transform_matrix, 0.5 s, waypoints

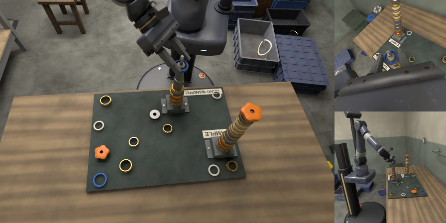R 437 16 248, 27 71 -65, 94 -35 1, 41. Base. Camera 820 31 674, -47 -5 -88, -18 98 4
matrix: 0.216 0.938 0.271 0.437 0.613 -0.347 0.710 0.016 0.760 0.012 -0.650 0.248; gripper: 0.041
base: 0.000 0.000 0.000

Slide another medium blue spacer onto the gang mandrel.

matrix: 0.212 0.941 0.264 0.438 0.615 -0.338 0.712 0.016 0.760 0.011 -0.650 0.191; gripper: 0.030
